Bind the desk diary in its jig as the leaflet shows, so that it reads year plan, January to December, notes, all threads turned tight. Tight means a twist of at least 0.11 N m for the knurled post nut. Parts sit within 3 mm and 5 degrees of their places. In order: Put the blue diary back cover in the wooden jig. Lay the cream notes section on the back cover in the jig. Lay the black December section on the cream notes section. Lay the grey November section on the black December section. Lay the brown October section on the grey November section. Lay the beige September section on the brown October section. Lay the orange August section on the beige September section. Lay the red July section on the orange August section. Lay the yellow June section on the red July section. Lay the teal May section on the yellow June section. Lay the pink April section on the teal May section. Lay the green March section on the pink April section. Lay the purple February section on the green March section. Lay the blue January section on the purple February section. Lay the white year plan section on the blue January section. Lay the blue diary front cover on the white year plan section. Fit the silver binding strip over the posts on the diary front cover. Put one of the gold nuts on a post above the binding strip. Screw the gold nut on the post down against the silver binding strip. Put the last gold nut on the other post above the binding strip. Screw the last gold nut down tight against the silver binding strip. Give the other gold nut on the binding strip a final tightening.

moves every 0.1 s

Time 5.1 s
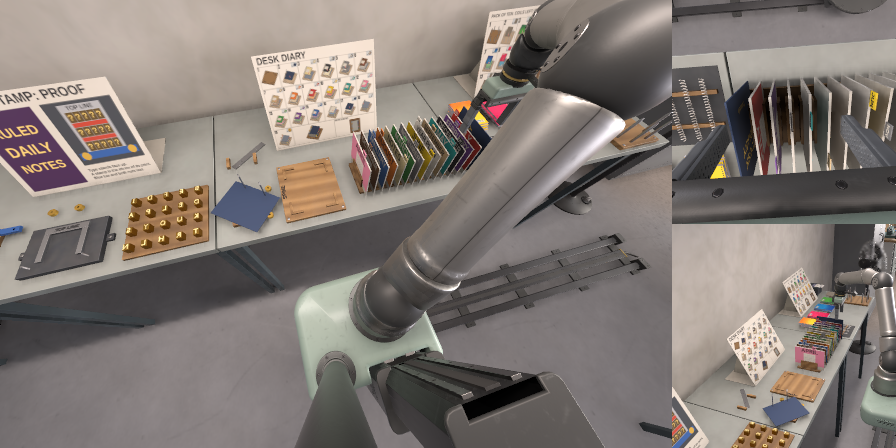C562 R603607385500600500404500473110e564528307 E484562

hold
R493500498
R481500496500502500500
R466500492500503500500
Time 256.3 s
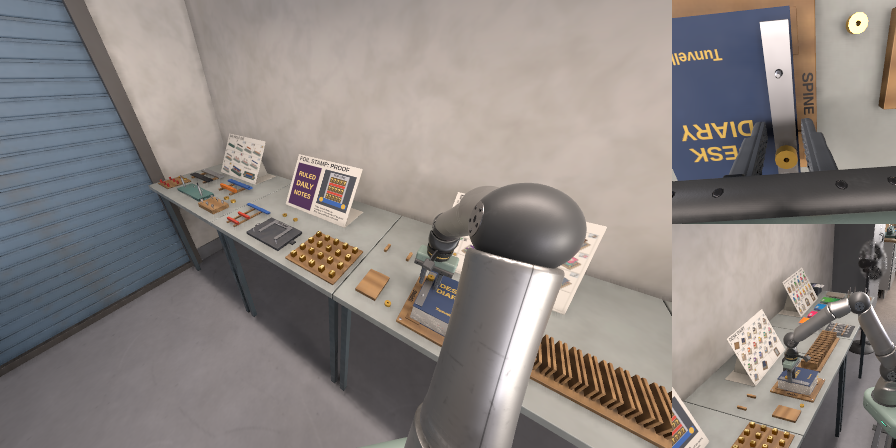C534 R576643373500600500419500559033e552535301 E491534

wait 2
R500500501
R503498505
R506495509500498500500
R507495510500489500500
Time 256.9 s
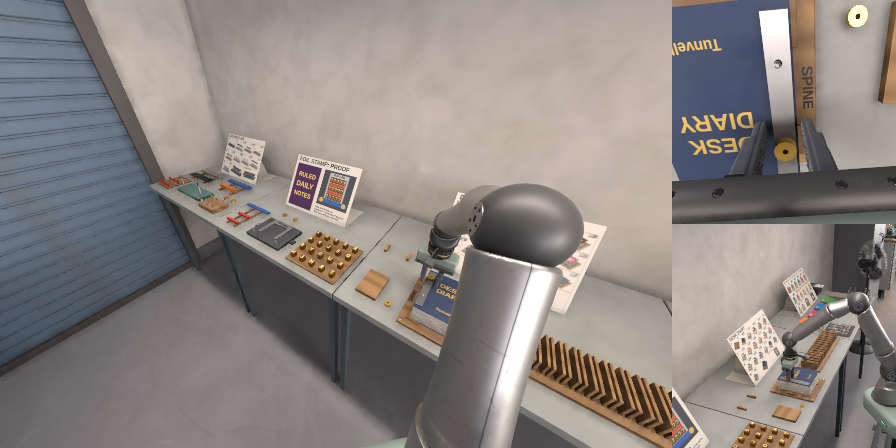C534 R577642376500600500418500558033e552535302 E491534

R506497509499479500500e512504504
R505499507499466500500
R503500504500455501500
R501500501500448501500
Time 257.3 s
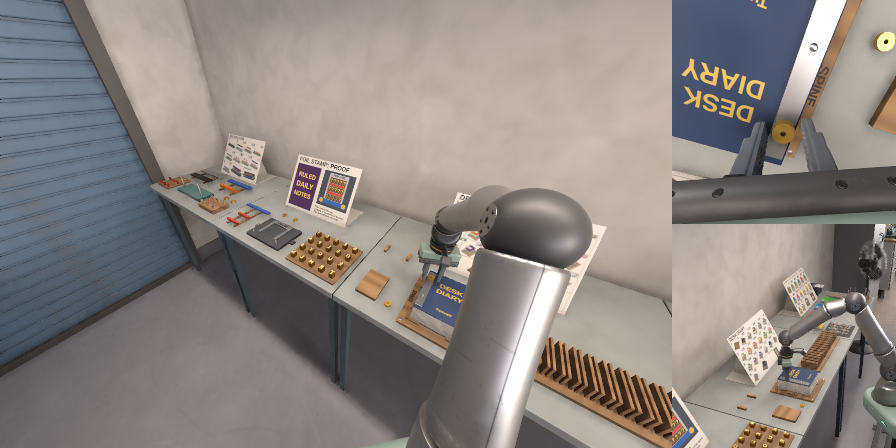C534 R579641379500600500401500512033e558537303 E491534

R501500500500445500500
R500500500501444500500
R499500500501443500500
R500500500500443500500
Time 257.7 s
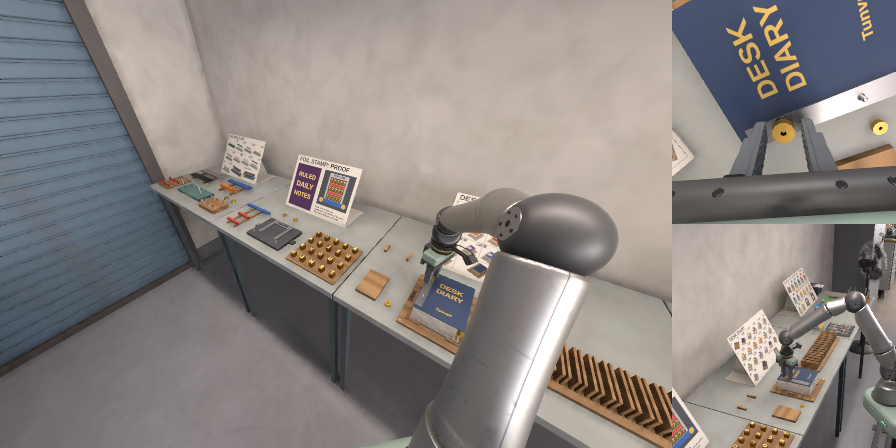C534 R579641379500600500419500442033e563538301 E491534

R500500500500443500500
R500500500500443500500
R500500500500443500500e517506495
R500500500500443500500
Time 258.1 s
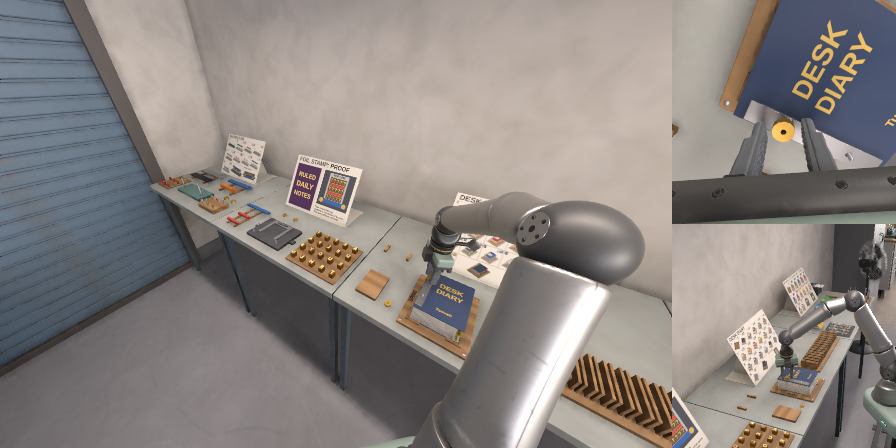C534 R579641379500600500504500400033e569540299 E491534

R501500500500444500500
R500500500500450500500
R500500500500459500500
R500500500500472500500
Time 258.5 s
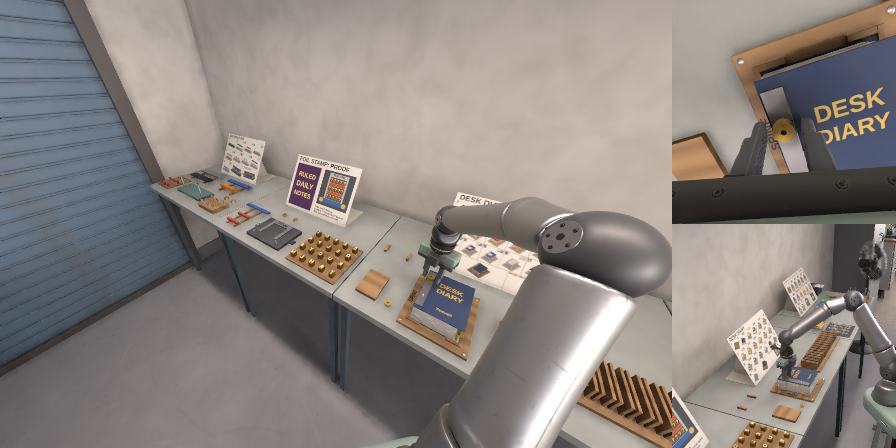C534 R579641379500600500571500430033e575542298 E491534

R500500500500483500500
R500501500500492500500
R500501500
hold
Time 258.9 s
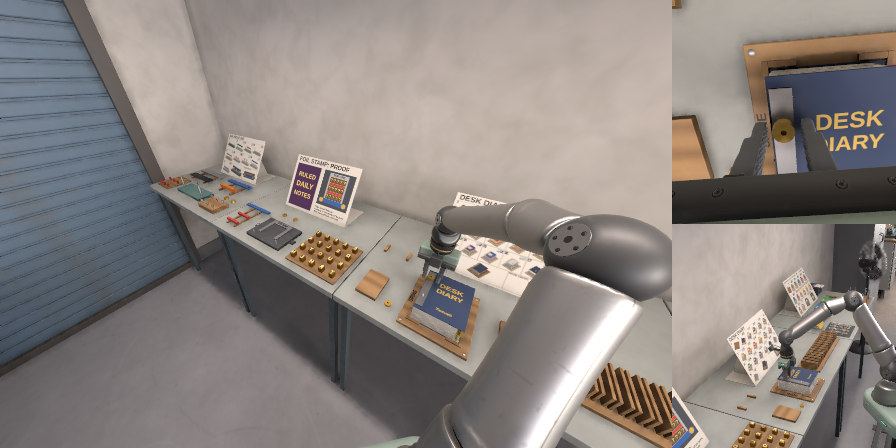C534 R579641379500600500582500442033e576543297 E491534

hold
R500500500500500500478
hold
hold
hold
